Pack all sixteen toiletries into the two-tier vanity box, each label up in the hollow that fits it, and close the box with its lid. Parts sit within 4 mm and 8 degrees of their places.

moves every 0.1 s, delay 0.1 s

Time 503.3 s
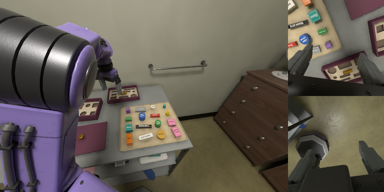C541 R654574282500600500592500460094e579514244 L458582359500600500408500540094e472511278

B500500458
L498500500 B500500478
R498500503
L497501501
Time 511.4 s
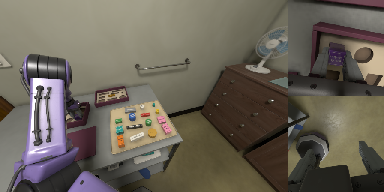C540 R654574282500600500592500460094e580514243 L386637358500600500403500476031e436530314

hold
hold
L501498500
L501489499
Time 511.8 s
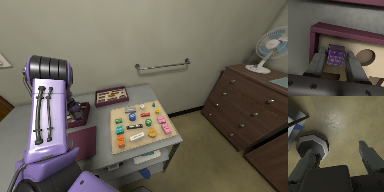C540 R654574282500600500592500460094e580514243 L386640358499600500403499476042e436531315

L501477500
L504462501500501500500
L510453502500502499500e517480484
L528459507500505500500
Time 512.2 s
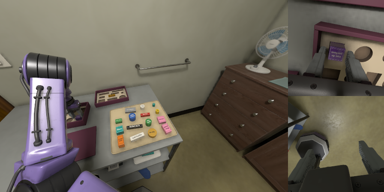C540 R654574282500600500592500460094e580514243 L387634358499600500403499476042e437528313

L546471511500506500508
L562486516500508500500
L568495518500508500500
L570501518499508499500
